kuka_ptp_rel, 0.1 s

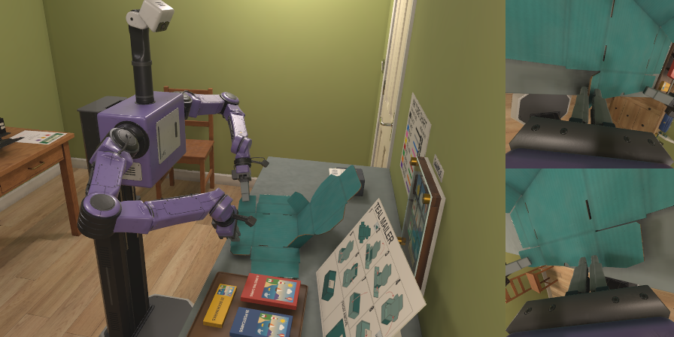R joints 48 73 110 126 -78 -60 -122, 409 -165 35, 13 53 -84, 8 -85 -53, 9. L joints 73 66 82 133 -101 -51 -87, 386 95 39, 22 -52 -83, 8 -84 54, 11. Torso joints 773. Base. Camera 694 -1317 795, -18 90 -40, 98 21 2

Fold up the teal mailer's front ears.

R: PTP_REL {A1 0.70, A2 -1.40, A3 0.18, A4 -4.45, A5 9.08, A6 -2.97, A7 -2.11}
R: GRIP(9.5)
L: PTP_REL {A1 0.14, A2 0.47, A3 0.47, A4 -3.38, A5 11.15, A6 2.06, A7 -7.46}
L: GRIP(8.8)
